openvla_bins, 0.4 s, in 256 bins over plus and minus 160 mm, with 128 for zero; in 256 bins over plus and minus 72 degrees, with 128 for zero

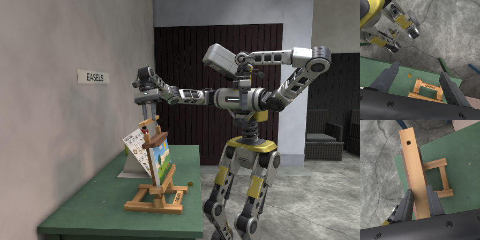R -132 -8 1035, 12 97 -22, -97 16 17, 25. L 290 -66 1090, 6 97 23, -9 23 -97, 78. Base. Camera 1198, -1 -99 -14

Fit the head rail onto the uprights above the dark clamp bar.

130 132 130 128 128 128 0 128 128 128 128 128 128 181 128 128 128
